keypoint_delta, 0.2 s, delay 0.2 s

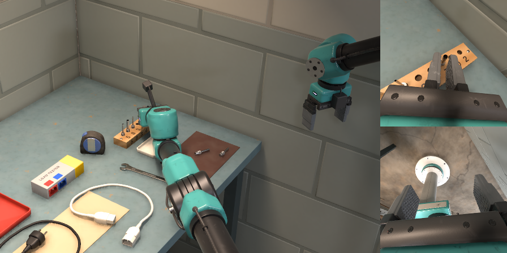R 384 798 1284, 0 100 0, 90 0 44, 94. L -89 989 1595, -27 36 89, 96 1 29, 13. Camera 1047, 2 55 84, 100 -4 0

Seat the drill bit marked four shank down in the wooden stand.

R500500500 L501498498495501498504501501
